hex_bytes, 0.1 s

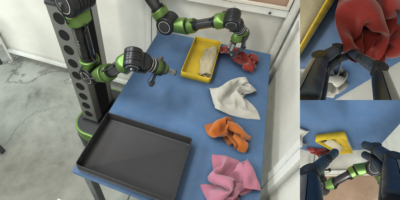R 71 742 825, 32 71 63, -90 3 43, 45, tips 0 -32 146, 12 31 147, -12 31 147. L 457 816 1035, 3 100 -1, 96 -3 29, 0, tips 0 5 142, 12 -6 144, -12 -6 145. Base. Camera 892, 0 75 66, 100 0 0

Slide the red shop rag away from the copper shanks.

800800800800800800A4F8008008008008008008008008008178147917E97E8858FFF800800800800800800800800800800800800
